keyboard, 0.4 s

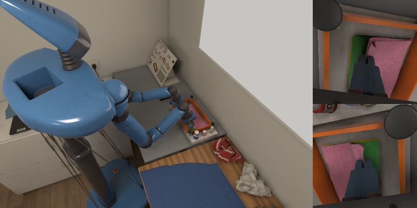R 216 1086 888, 35 93 13, -87 37 -33, 2. L 155 1086 1053, 35 93 13, 87 -37 32, 2. Base. Camera 1133, -3 70 71, 100 4 0

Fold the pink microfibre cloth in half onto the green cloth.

R> a1 f3 k1 j1 x2 L> a2 f3 j1 x2
